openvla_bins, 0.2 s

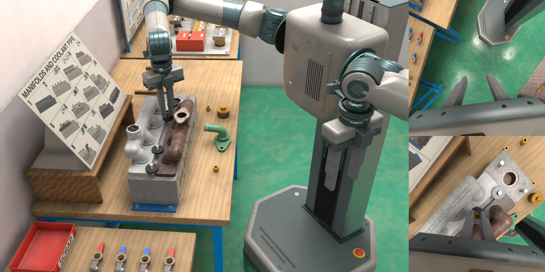R -128 -82 1478, 5 80 60, 87 -33 37, 17. L 316 98 982, 4 80 60, 88 -31 35, 58. Base. Camera 970, -4 -80 -60

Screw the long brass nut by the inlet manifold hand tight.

128 128 128 128 128 128 0 128 128 128 128 128 128 115 128 128 128
